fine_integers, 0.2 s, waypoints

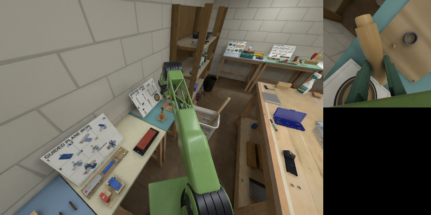R 1099 -40 59, 12 -14 -98, -95 -31 -7, 28. Base. Head -9 42. Camera 23 181 884, 74 -12 -67, -16 -99 0
109867,-4048,5909,24905,-18169,2833,2788,0,0,0,-1638,7287

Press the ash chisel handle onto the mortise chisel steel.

107313,-3424,7568,24874,-17141,4774,0,7,15,1,-1636,7287
